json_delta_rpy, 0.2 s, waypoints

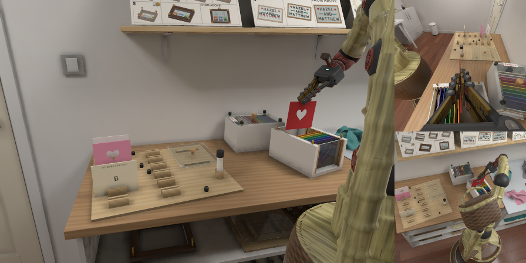R 476 -274 272, 5 79 -61, 100 -6 1, 2. Base. Camera -204 584 487, 83 -46 -32, -48 -87 0

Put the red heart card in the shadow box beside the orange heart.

{"arm": {"position": {"x": -1.3, "y": -36.3, "z": -7.0}, "rotation": {"roll": 0.6, "pitch": -0.1, "yaw": 0.5}, "grip": 0.00}, "base": {"forward": 0.6, "left": 0.0, "turn_left": 0.1}}
